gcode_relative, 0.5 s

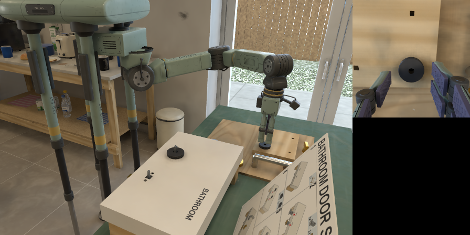R 749 -71 80, 0 0 -100, -14 -99 0, 53. Base. Camera 710 -949 529, -29 86 -42, 95 32 -1

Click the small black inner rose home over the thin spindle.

G91 G1 X-0.4 Y1.2 Z-12.6
